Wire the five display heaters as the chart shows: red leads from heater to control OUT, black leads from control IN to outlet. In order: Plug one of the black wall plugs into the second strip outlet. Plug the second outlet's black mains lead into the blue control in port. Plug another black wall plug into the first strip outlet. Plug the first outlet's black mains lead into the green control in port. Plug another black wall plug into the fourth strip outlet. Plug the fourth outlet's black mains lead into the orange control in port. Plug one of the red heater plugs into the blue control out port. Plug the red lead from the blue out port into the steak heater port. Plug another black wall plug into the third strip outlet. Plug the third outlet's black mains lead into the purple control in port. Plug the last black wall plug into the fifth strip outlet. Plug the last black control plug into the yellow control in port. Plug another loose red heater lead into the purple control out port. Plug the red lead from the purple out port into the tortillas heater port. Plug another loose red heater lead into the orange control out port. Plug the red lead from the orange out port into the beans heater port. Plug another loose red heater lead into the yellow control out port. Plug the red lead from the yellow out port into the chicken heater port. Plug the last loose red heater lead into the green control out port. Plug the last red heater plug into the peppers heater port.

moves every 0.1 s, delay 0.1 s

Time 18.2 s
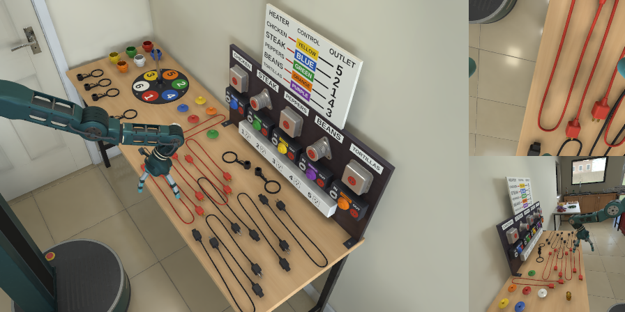C548 R431804482500600500594500533148t500416653i573542653m427542653e387721477

hold
R506501496499504496500t500506500i495497500m505497500
R516503490498510490500t500512500i490494500m510494500
R525504485497516484500t500511500i490494500m510494500
R529503482497521480500t500508500i491495500m509495500
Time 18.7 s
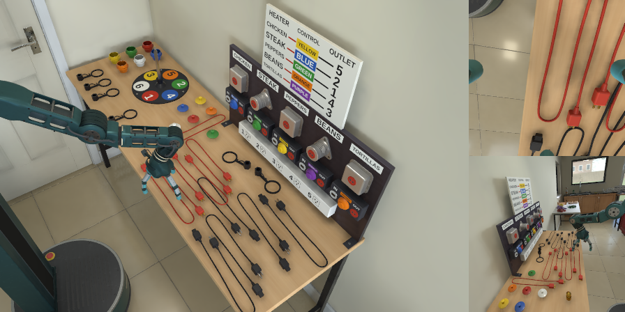C548 R437805479513599497597488520130t500427653i563537653m437537653e385725474

R529501479497523478500t500506500i491495500m509495500
R527499479498523477500t500505500i491495500m509495500
R524495479499524477500t500506500i491495500m509495500
R520492480501524478500t500507500i491495500m509495500
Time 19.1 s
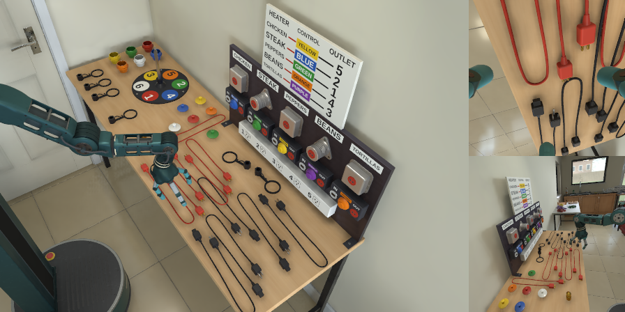C548 R450804470541590484589457488108t500434653i553530653m447530653e377734470

R517491479502523478500t500508500i490494500m510494500
R514491479503522477500t500508500i490494500m510494500
R510490480504522476500t500508500i490494500m510494500
R507490480506522476500t500508500i490494500m510494500
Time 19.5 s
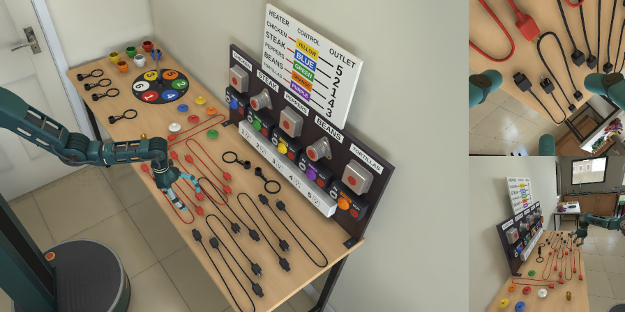C548 R457799460561574470561433459083t500445653i541524653m459524653e367743467

R503488480507521477500t500508500i489494500m511494500
R500486481508520477500t500510500i489494500m511494500
R497484481510520477500t500512500i490494500m510494500
R495483481512520478500t500512500i495497500m505497500
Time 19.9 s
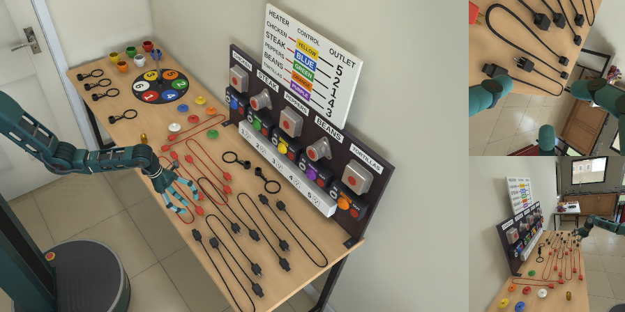C548 R458794453571558459526425439059t500455653i530517653m470517653e357749465

R492481482513519478500t500513499i496498499m504498499
R490479482514519478500t500506498i491495497m509495497
R488477482516518479500t500521492i472484485m528484485
R487476482517518479500t500504501i501501501m499501501
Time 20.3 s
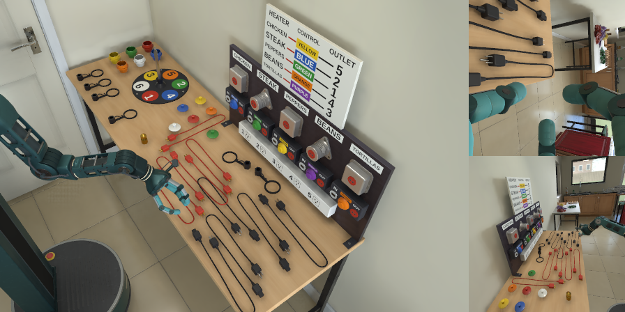C548 R454785444573544448483439423036t500469651i521512651m479512651e345754463

R487478485515515482500t500511497i491495496m509495496
R489482488512511486500t500494503i515508506m485508506
R494489492508507491500t500495502
R498495497
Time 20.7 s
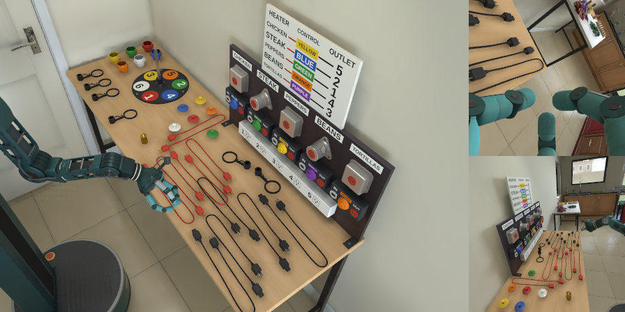C548 R449776438572539442454465419031t500474651i520511651m480511651e334757462

R500499500500501499500
hold
R500501500
B503500499
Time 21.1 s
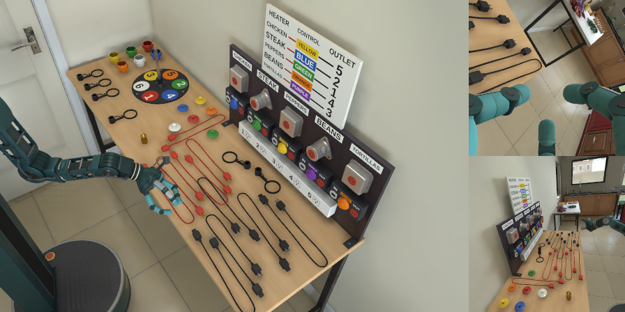C548 R449775438572538442453465419039t500472652i524514652m476514652e334757462

B511500496
B521500491
B532500486
B542499482
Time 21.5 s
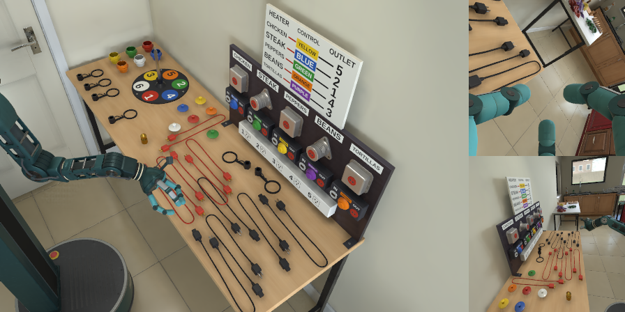C548 R453775437571538441452465420039t500472652i524514652m476514652e338757463

B551499479
B557499477
B562499475
B566498472
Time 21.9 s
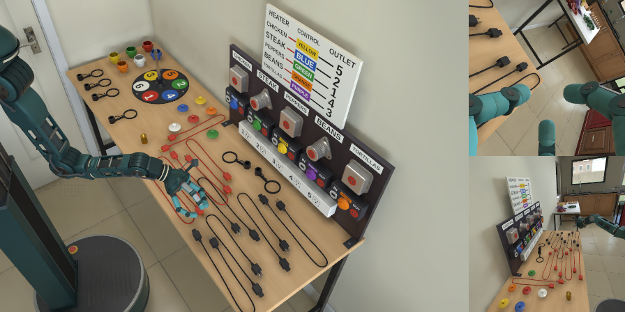C548 R474775434567538436447465423039t500472652i524514652m476514652e358757467

R500500499 B568498472
B568498473
B566498474
B564498475
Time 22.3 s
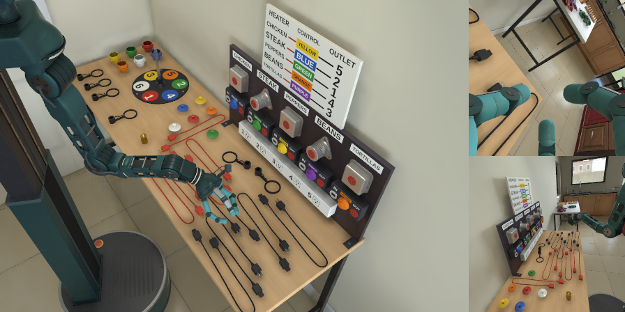C548 R499776428561538431440465428039t500472652i524514652m476514652e386757471

B558499477
B552499480
B543499482
R498499501 B534499486
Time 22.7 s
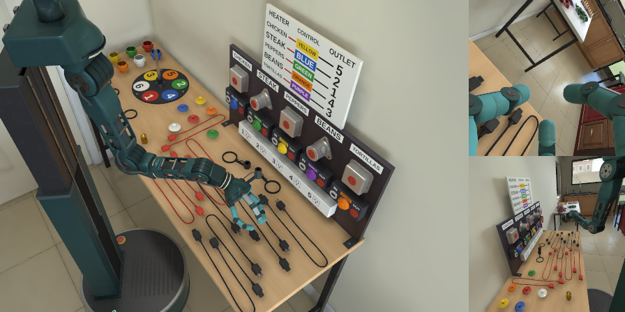C548 R520776421556538427436465432039t500472652i524514652m476514652e411757472

B524499491
B514500496
hold
hold
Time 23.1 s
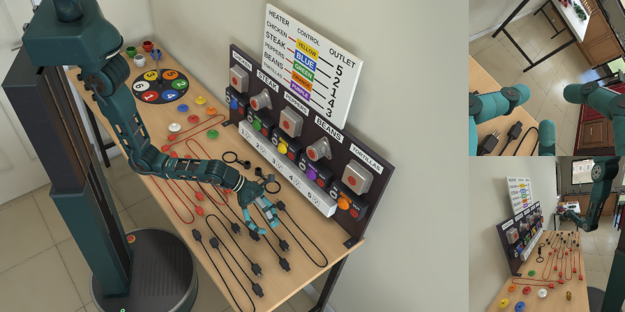C548 R528776419555538426434465434039t500472652i524514652m476514652e423757472

hold
hold
hold
hold
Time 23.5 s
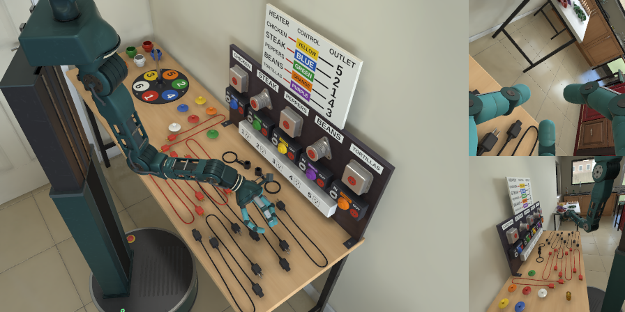C548 R527775419555538426434465433039t500472652i524514652m476514652e422757472

hold
hold
hold
R500501500
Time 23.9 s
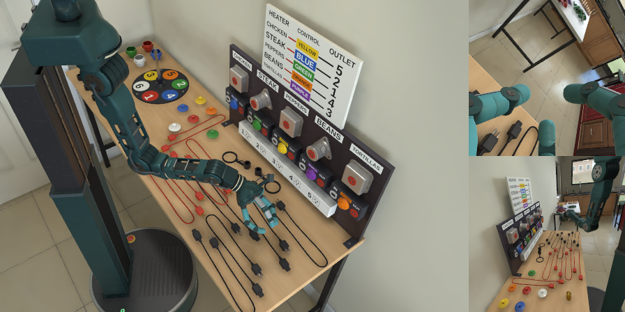C548 R527776419555538426434465434039t500472652i524514652m476514652e422757472

R500508500e500508500
R501517500e500517500
R500524500e500522500
R500526500e499522500
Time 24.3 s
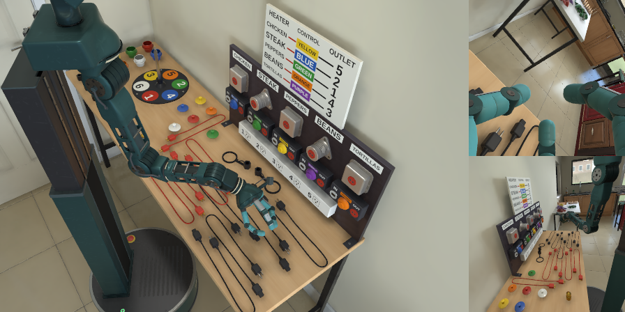C548 R527781419555538426434465434039t500472652i524514652m476514652e422760472

R499525500e499521500
R500521500e500521500
R500519500e500521500
R500516500e501521500
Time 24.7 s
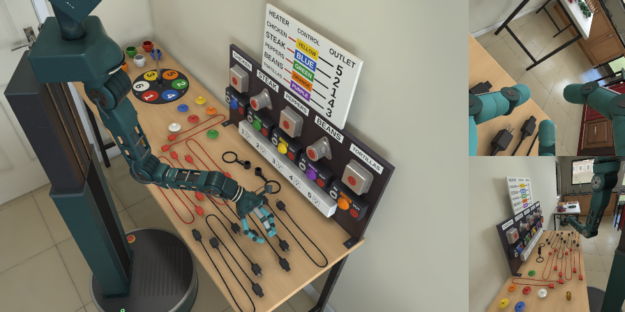C548 R527792419555538425434465434039t500472652i524514652m476514652e422772472

R500509500e501515500
hold
hold
hold
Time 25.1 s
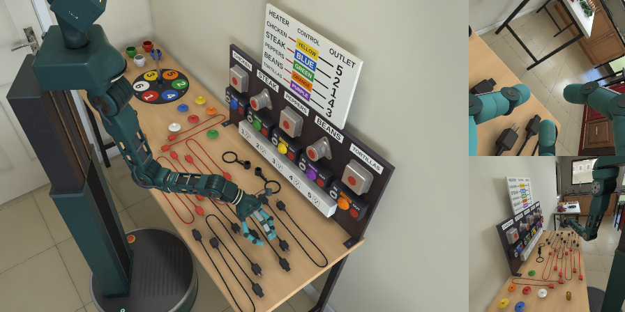C548 R527794419555538425434465434039t500472652i524514652m476514652e422776472

hold
R497516501501500503500
R494531501502500507500
R492542501504500510500
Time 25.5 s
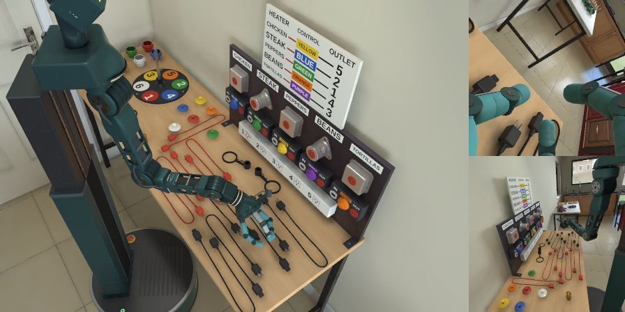C548 R526799419554540426435464433039t500472652i524514652m476514652e422776472

R491545501504500511500
R491541501504500509500
R492531501503500507500
R495516501
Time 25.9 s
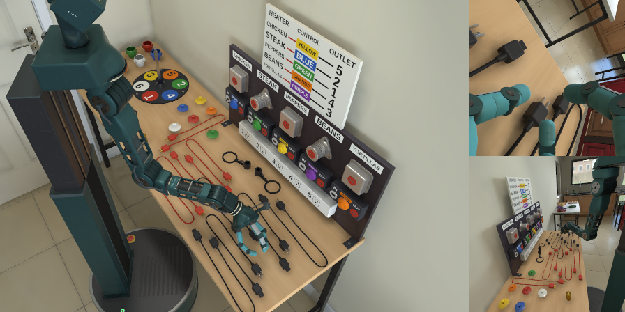C548 R523816420547551428440459431039t500472652i524514652m476514652e423776472

R498505501
hold
hold
R498503489500500501500
R495506479500499501500
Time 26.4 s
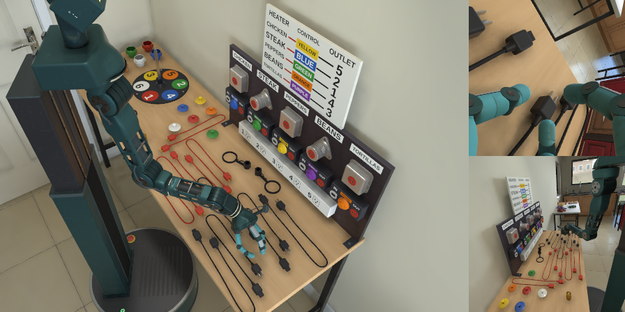C548 R522819420546553429441458431039t500472652i524514652m476514652e423775472

R494506474
R494507476501499500500
R496513485
R498520495
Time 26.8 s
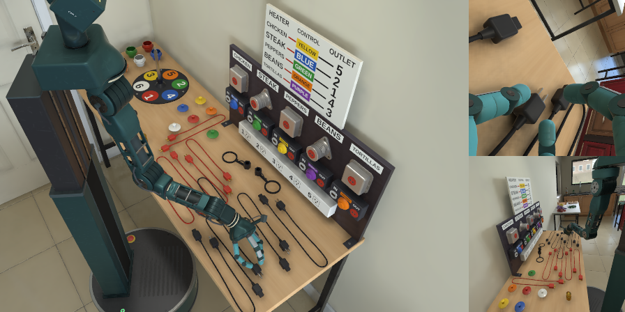C548 R519822409547554430443458430039t500472652i524514652m476514652e425775468

R500518501
R500511501
R500505501
hold
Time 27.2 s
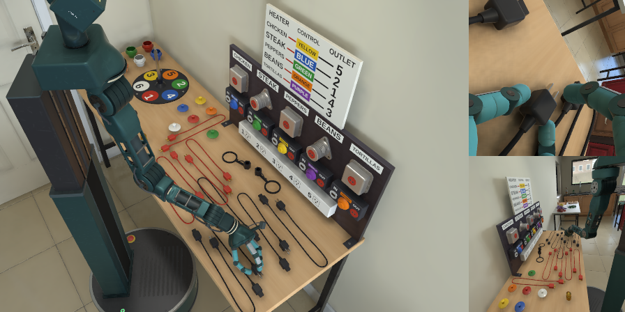C548 R519828409547553429443458430039t500472652i524514652m476514652e425775468

Rm499501501
Rt500502500i498499500m501500501
Rt500505500i497498500m503498500
Rm504498500
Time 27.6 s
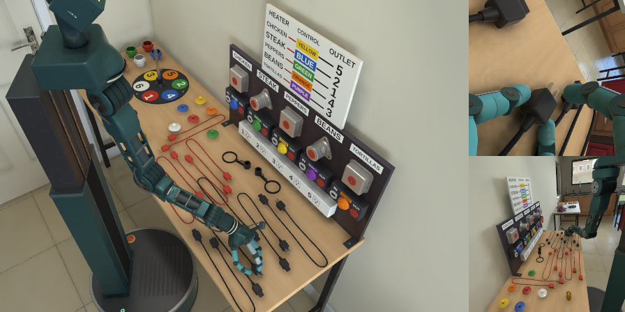C548 R519828409546553429443457430037t500473652i524514652m477514652e425775467

Rt500505500i497498500m504498500
Rt500505500i497498500m504498500
Rt500499500i497498500m501500500
Rt500499500i496498501
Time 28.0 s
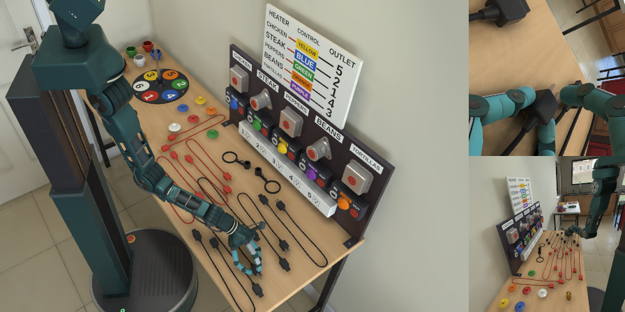C548 R519828409546554429443457430030t500478653i520512652m479512653e425775468

hold
Ri496498500
Ri495497500
Ri495497500
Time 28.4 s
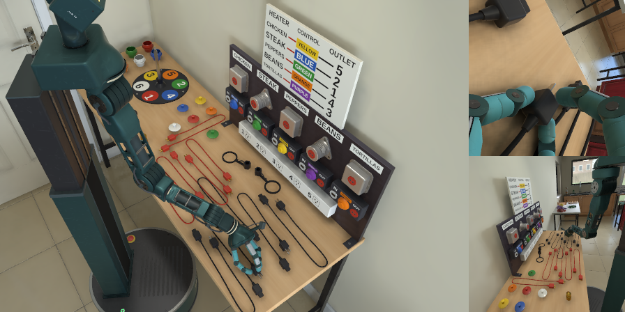C548 R519828409546554429443457430028t500477653i516510653m479512653e425775468

Ri495497500
Ri495497500
Ri495497500
Rt500502499i498499498m502499499
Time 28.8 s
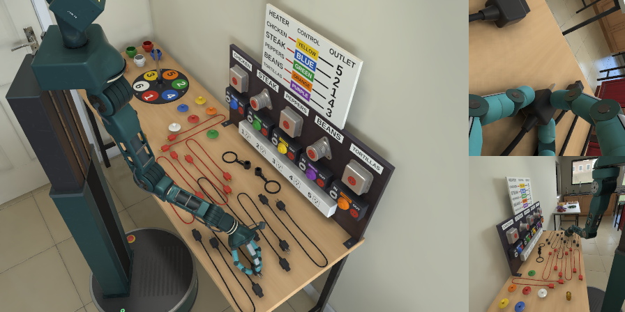C548 R519828409546553429443457430023t500477653i511506653m479512653e425775468

Rt500508497i491495494m509495496
R501502500i492495495m509495497
R501497500i491495496m509495497
R501492501500500500500t500507497i490494495m510494496
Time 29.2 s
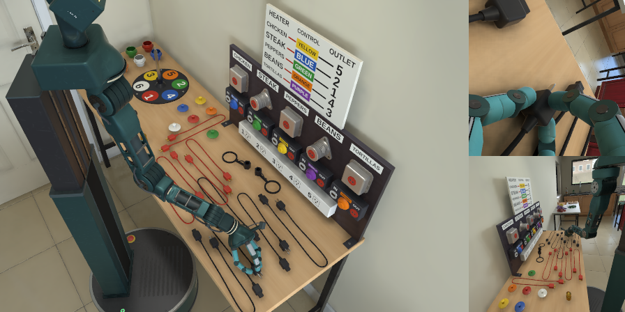C548 R519828409547553429443457430020t500479652i509505652m480512652e425775467

R501487501t500508497i490494494m511494495
R500484500t500509497m512493495
R499488500t500510496i490494493m513493494
Rt500511496i489494493m514492494
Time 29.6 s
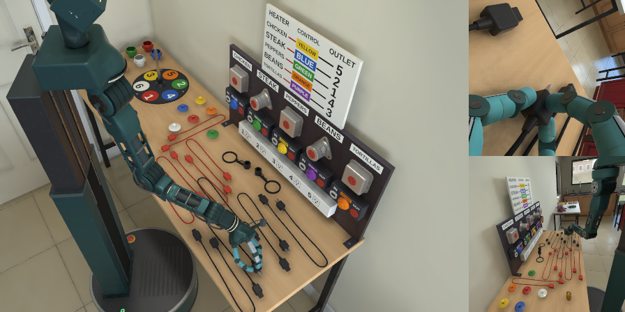C548 R519823409547553430443457430017t500479652i507504651m481511652e424775468

Rt500512495i488493493m515492493
Ri488493492m516491492
R501499502500499500500t500513494i487492491m517490491
R505492514498494499500
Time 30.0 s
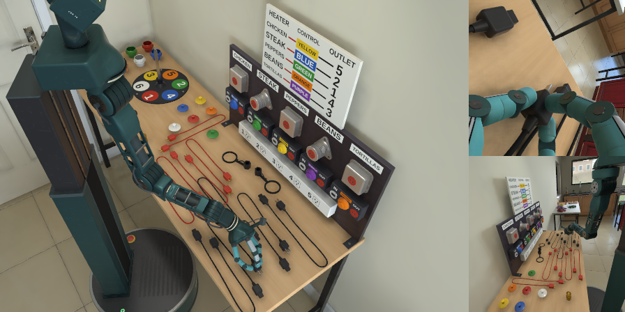C548 R519822409547554430443457430017t500479652i506503651m481511652e424775468

R510485527497488497500t500515493i485492490m519489490
R513479539496484496500t500516493i484491489m520488489
R515476545495482496500
R514478549495480497500t500517491i483490487m522487487
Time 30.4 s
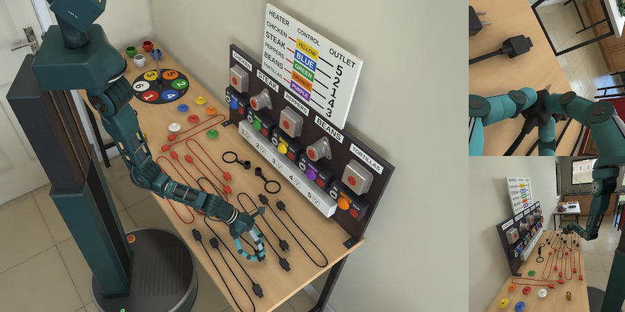C548 R524815422561548437455456423016t500479652i505503651m481511652e420776472

R512481551496479497500t500518491i482490487
R509486553498479498500t500519491i481489486m523486486
R506492555499479499500t500519490i480489485m524486485
R505496555500478500500t500520490i480488484m525485484
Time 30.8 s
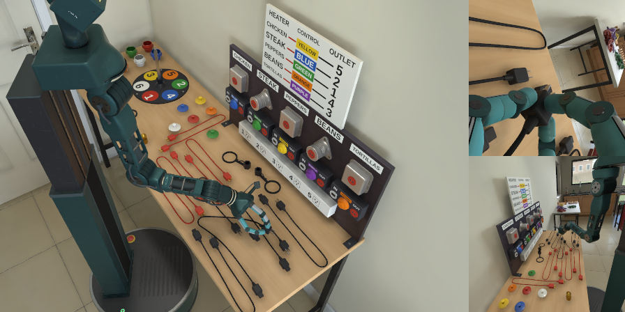C548 R529808442577543453475453415016t500480652i505503650m481511652e417777474

R503498555500478501500t500521489i479488483m526484483
R501499555501478501500
R499500556501478501500t500522488i478487482m528483482
R497500556501477500500
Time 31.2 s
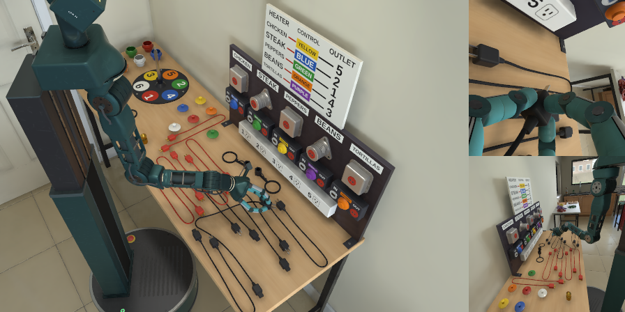C548 R530807467588544480503453412015t500480652i505503650m481511652e415777476

R495500556501477500500
R494500555501477499500
R492500555501478499500
R490501554501478499500
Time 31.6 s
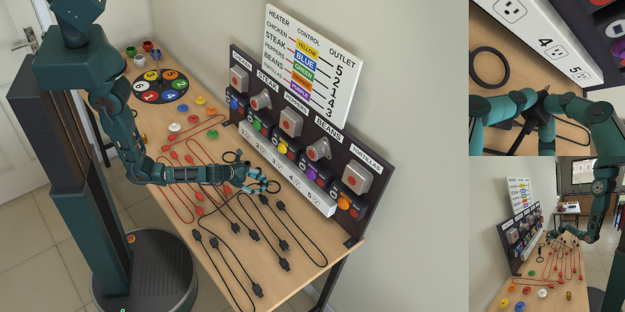C548 R528807495589543514535454419015t500480652i505503650m481511652e417777477

R489503554500477498500t500520490i480489485m525485484
R488506554500477499500t500522488i478488482m528483481
R487510551500479500500t500520490i480489485m525484484
R489513541500483501500t500522488i478488482m528483481
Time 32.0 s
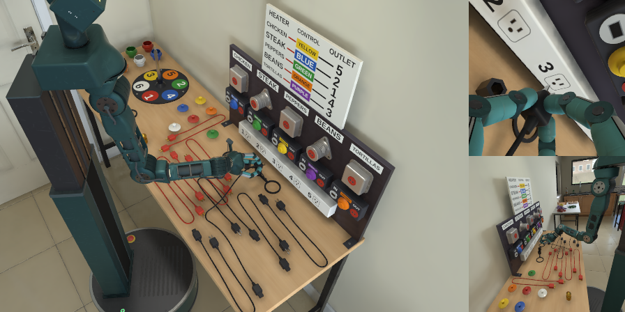C548 R523808516582542539556453432015t500480652i505503650m481511652e419776478

R492512530499488501500m528483481
R495507516499494501500t500520490i481489485m525484484
R498502505t500516492i485492490m520487488
Ri485492490m520487488
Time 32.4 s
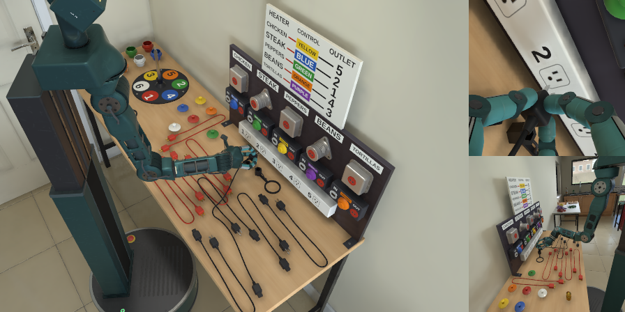C548 R519813530573543553568453444015t500480652i505503650m481511652e423776480

R500500499i485492490m520487488
Ri485492490m520487488
hold
R502500502501500499500t500519491i482490487m524485485
R506499505502500496500t500520490i481490486m525484484
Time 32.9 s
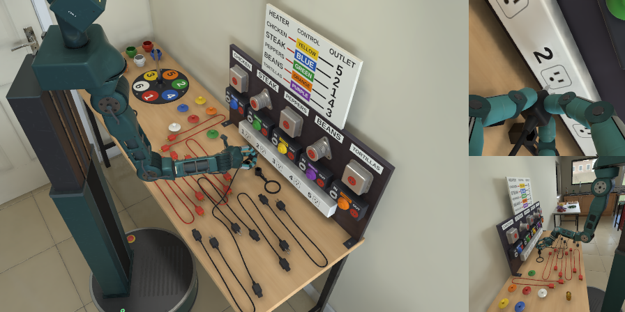C548 R519813530573543553568453444015t500480652i505503650m481511652e424776480

R508499507502501496500i481490486m525484484
R507499506502501498500i481490486m525484484
R506499505501500499500i481490486m525484484
R506500505i481490486m525484484
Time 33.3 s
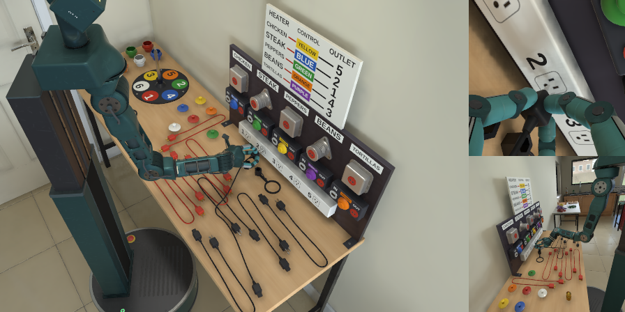C548 R522813532575538553566452442015t500480652i505503650m481511652e425775480

R506500505i481490486m525484484
R506501504i481490486m525484484
R505500503i481490486m525484484
Rt500523487i478488482m528482480
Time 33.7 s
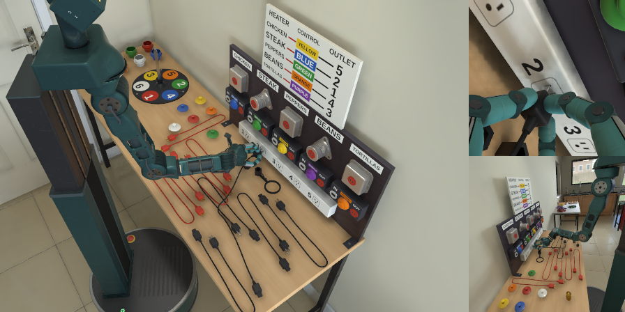C548 R524813534575538554566452442015t500480652i505503650m481511652e428775481

R502501502t500526485i475486479m531480477
Rt500528484i472485476m534479474
Ri473485476m534479474
R504501503t500537473i463479459m543473457
R509502506t500540470i461478454m546472452
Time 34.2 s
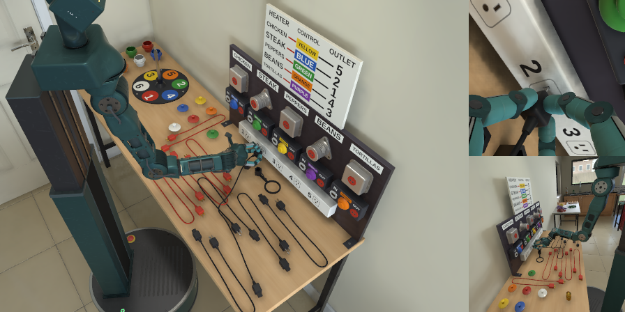C548 R525813534576538554565452442014t500480651i504503650m481511652e429774481

R511503508t500540469i461478452m546472451
R511504508500500500500i462479454m546472451
R510506507500500499500i464480456m546472451
R510507508501500498500t500539470i463479451m546473453
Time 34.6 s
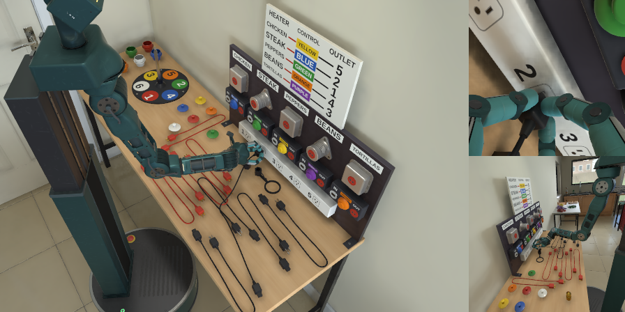C548 R526812536576537554565452441012t500481651i502501648m482511651e431774482

R511507508501500498500i463479452
R510508507501500498500
R510508507t500539471i465480455
R511508508498500502500
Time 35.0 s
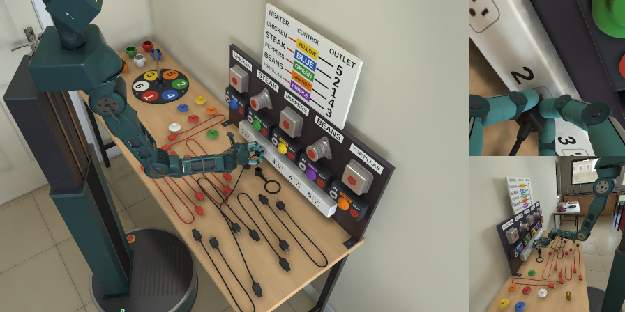C548 R527812536577533555563451440010t500481650i500500647m482511651e431774482

R509507507497500504500
R504505503497500504500
R500505500
R497504498498500502500
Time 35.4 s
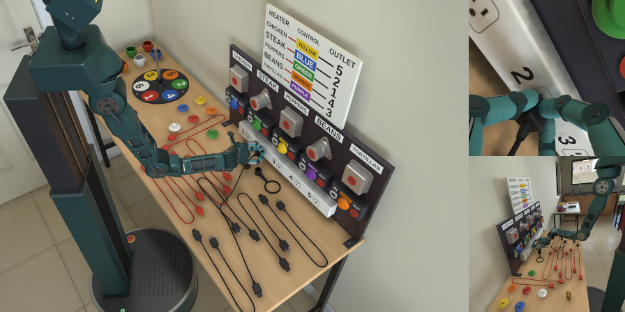C548 R527812536576536554565452441010t500481650i500500647m482511651e431774482

R496504497
hold
hold
hold
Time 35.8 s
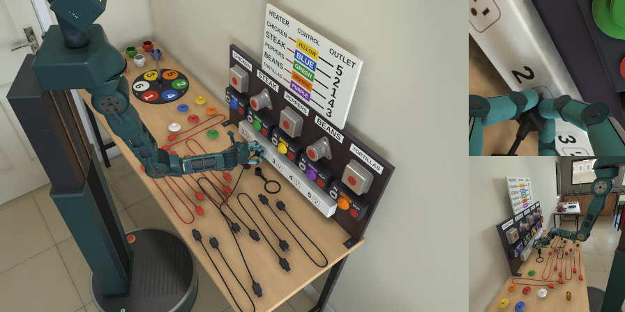C548 R527811536576537554565452441010t500481650i500500647m481511651e430774482

hold
hold
hold
R499502499500500501500t500538473i467481459m545474456
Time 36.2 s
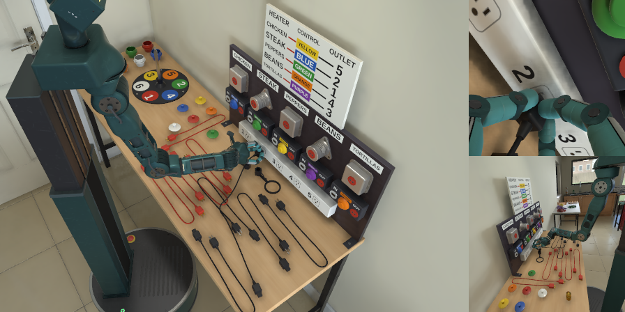C548 R527811536576537554565452441011t500481650i499500647m481511651e430774482

R501501500500500500500t500528483i475486474m535479473
R501501500t500510496i491495493m514492494
Rt500499500i501500500m500500501
Rt500499500i501501500m499500500
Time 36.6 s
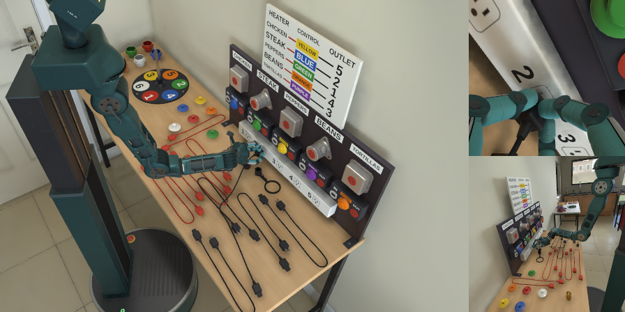C548 R526811536576536554565452441013t500479651i499500647m480511652e430774482

Rt500499499i502501500m499500499
Rt500499499i502501500m499501499
Rt500495500i508504502m497502500
Rt500493501i518510504m495503500
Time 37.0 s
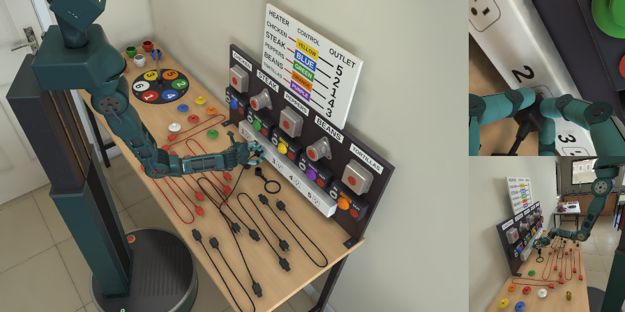C548 R527812536576537554565452441018t500476651i503502647m478513652e430774482

Rt500493502i519511505m497502501
Rt500498501m500500501
R499500500t500502501i507504502m502499501
R494503496500500501500t500503500i503502501m502499500
